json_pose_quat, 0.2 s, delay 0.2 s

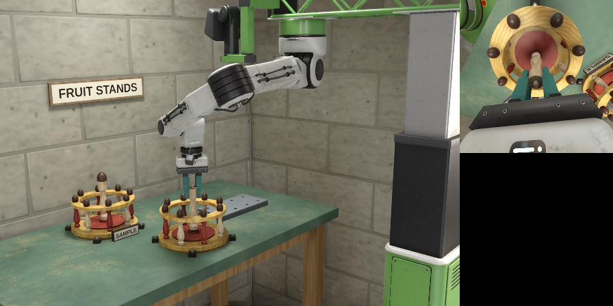R 563 255 157, 1 0 -100, 58 81 0, 26. Base. Camera -600 1311 625, 67 -71 -21, -73 -68 -1
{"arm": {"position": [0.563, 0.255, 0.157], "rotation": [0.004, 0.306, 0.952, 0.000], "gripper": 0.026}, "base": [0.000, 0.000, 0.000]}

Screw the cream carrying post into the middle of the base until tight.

{"arm": {"position": [0.559, 0.256, 0.154], "rotation": [0.003, 0.676, 0.737, 0.003], "gripper": 0.000}}
